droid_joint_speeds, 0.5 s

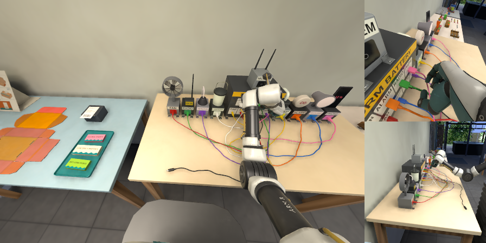R joints 44 10 80 -27 -91 86, 620 -404 138, 46 2 -89, 2 -100 -1, 9, tips 17 30 106, 18 64 107, 6 43 74, -10 40 66, -21 40 59. Torso joints 333. Base. Camera 95 2 582, 67 6 -74, 8 -100 -1

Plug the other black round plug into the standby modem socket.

[0.08, -0.02, -0.34, 0.00, 0.24, 0.09, 0.95, 0.000, 0.002, 0.000, 0.000, -0.002, -0.001, 0.000, 0.000, 0.000, -0.002, 0.000, 0.001, 0.002, -0.002, 0.000, 0.000, 0.000, 0.000, 0.000]
